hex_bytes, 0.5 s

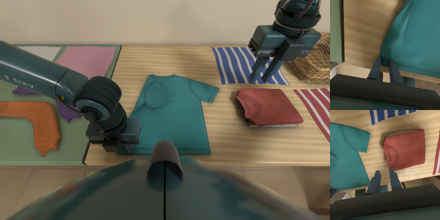R 248 265 317, 0 100 0, 100 0 0, 23. L -117 410 184, -1 100 0, 100 1 0, 23. Base. Head 0 52. Camera 424, 0 79 62, 100 0 0

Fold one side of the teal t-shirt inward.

800800800800800800C9D800840801803804801E8A800800800800800
